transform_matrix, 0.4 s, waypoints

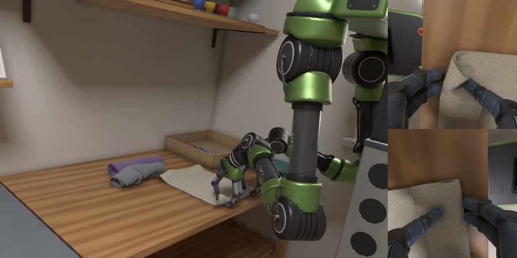R 352 -85 21, 5 0 -100, -100 4 -5, 27, tips 0 -22 145, 12 22 146, -12 23 146. L 346 83 21, 5 0 -100, 100 5 5, 28, tips 0 23 145, 12 -23 146, -12 -22 146. Base. Camera -292 1039 533, 63 -74 -23, -73 -67 13
right matrix: -0.043 -0.998 0.049 0.352 -0.999 0.043 -0.001 -0.085 -0.001 -0.049 -0.999 0.021; gripper: 0.027; thumb: 0.000 -0.022 0.145; index: 0.012 0.022 0.146; middle: -0.012 0.023 0.146
left matrix: -0.053 0.997 0.052 0.346 0.999 0.053 -0.002 0.083 -0.005 0.052 -0.999 0.021; gripper: 0.028; thumb: 0.000 0.023 0.145; index: 0.012 -0.023 0.146; middle: -0.012 -0.022 0.146
base: 0.000 0.000 0.000

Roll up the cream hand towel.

right matrix: -0.042 -0.998 0.048 0.353 -0.999 0.042 -0.001 -0.085 -0.001 -0.048 -0.999 0.018; gripper: 0.025; thumb: 0.000 -0.019 0.144; index: 0.012 0.020 0.146; middle: -0.012 0.020 0.146
left matrix: -0.053 0.997 0.051 0.346 0.999 0.053 -0.002 0.083 -0.004 0.051 -0.999 0.018; gripper: 0.003; thumb: 0.000 0.010 0.142; index: 0.012 -0.011 0.143; middle: -0.012 -0.010 0.143
